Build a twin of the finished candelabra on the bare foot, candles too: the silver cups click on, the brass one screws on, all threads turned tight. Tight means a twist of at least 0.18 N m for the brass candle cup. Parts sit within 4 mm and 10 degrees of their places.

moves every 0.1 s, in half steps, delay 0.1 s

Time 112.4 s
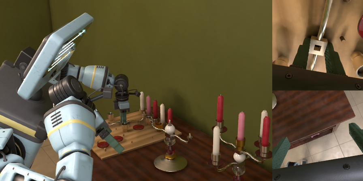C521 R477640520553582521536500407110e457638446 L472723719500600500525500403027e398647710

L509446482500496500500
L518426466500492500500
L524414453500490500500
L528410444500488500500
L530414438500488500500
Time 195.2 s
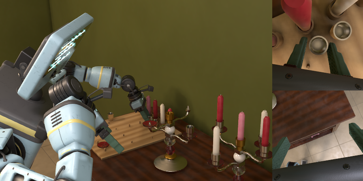C521 R477640520553582521536500407110e457638446 L504718716543590495488500401031e406648709

hold
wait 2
L500486500
L500470500
L501444498
L500424492
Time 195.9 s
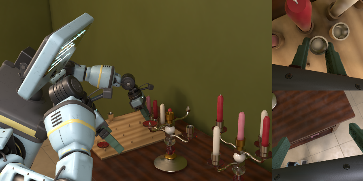C521 R477640520553582521536500407110e457638446 L504715716543590495488500401029e405648709

L500420463500502500500
L498430433
L497438414500502500500
L497446408500504500500
L498450404
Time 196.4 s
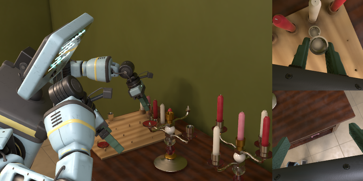C521 R477640520553582521536500407110e457638446 L503696703544590494487500401029e402646709

L500450404
L500450404498502499500
L498450404498504499500
Re502500501 L497450406e538480492
L498448404500504500500e545476488
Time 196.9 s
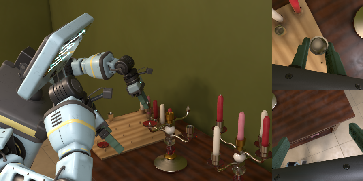C521 R477640520553582521536500407110e457638446 L502682676544590493484500401029e407644709

L500448404e552474484
L498450404e557472481
L498448404500502500500
L498450404500504500500
L498450404
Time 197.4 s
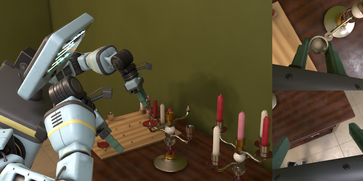C521 R477640520553582521536500407110e458638446 L501668650543590492482500402029e421637704

L498450404498502499500
L498450404498504499500e562456455
L499454406e560452450
L498480418500502500500e550466456
L498510433500504500500
